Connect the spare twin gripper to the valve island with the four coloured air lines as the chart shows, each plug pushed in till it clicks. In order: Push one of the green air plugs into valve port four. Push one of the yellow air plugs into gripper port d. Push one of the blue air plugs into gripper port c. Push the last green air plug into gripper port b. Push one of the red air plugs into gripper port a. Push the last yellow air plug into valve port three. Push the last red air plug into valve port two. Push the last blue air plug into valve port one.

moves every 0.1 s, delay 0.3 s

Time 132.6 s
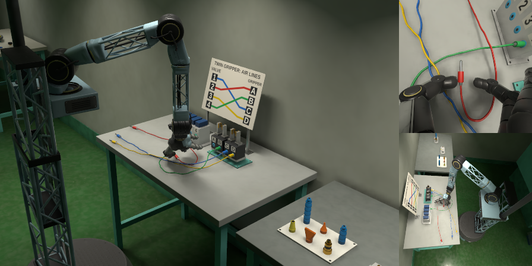C525 R469773784490581558586478546032t500471658i530625657m500526660r470619662e465602738

hold
hold
hold
hold
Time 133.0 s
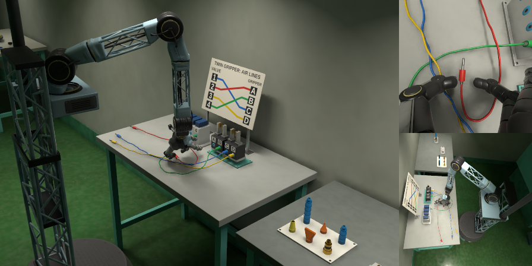C525 R469774784488585551584481551032t500471658i530625657m500526660r470619662e464601746

R500500500t500504500m500496500
R500501499t500503500i500499501m500497499
R500503499500501500500t500506498i500495504m500492496r500503497
R499504498t500502500i500501500m500498500r500506495
R499505498499502501500t500502499i500499501m500495499r500505496
R500505498t500498501i500502498m500502502r500506494
R500506498t500500499m500498500r500503497
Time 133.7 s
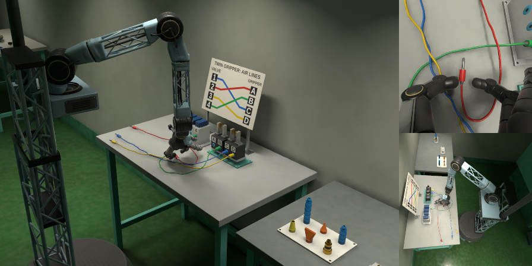C525 R469775784488585551584481551025t500475657i530623658m500523659r470619662e464601746

R499506498500501500500t500500501m500502502
R499506499m500502501
R500505500i500501500m500502501
R500505500
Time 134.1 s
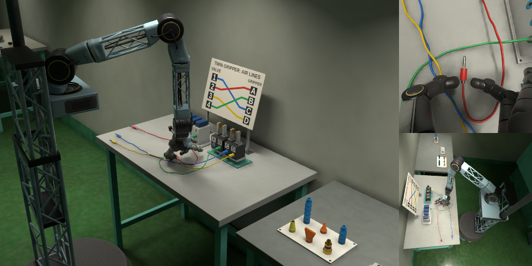C525 R469777783489585551585482550022t500475657i530624658m500521659r470623658e465603746

R500506500
R500506500
R500499500
hold
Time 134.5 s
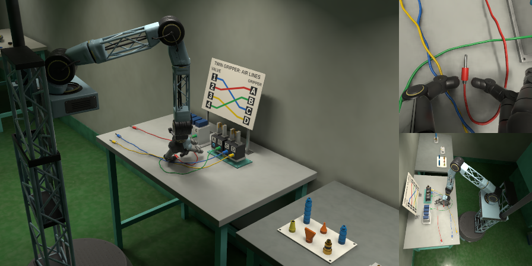C525 R468779783489585551585482549023t500476658i530625656m500522660r470624657e465605745

hold
R500500500t500499500
hold
hold
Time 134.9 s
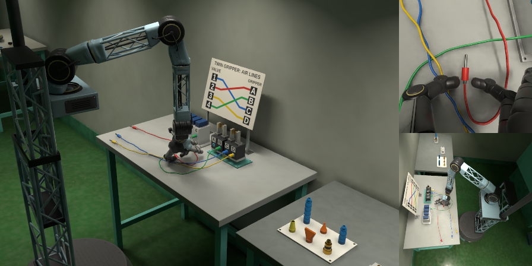C525 R468779783489585551585482549023t500476658i530625657m500522660r470624657e465605746

hold
Rt500501501m500498500
Rt500505500m500495500
Rm500495500
Rt500505500m500495500
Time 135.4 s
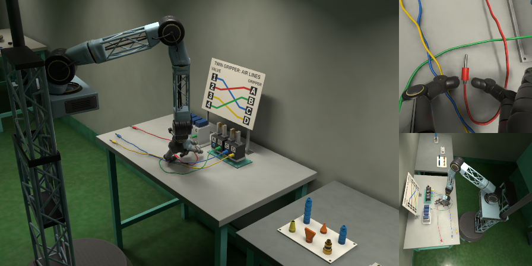C525 R468779783489585551585482549023t500476658i530625657m500522660r470624657e465605746

R501500500t500504500m500495500
Rm500495500
Rt500504500m500495500
Rt500504500m500495500
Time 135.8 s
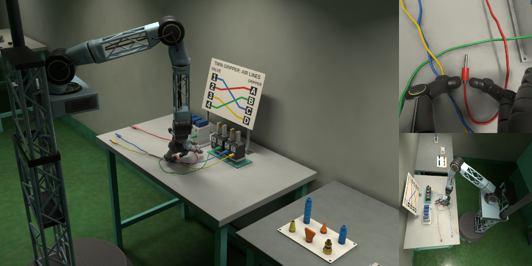C525 R468779783489585551585482549014t500480658i530625657m500517660r470624657e465605746

Rt500500499m500499499
Rt500504497i500498502m500491495r500497503
Rt500509494i500494505m500484490r500493506
Rt500513493i500492507m500480488
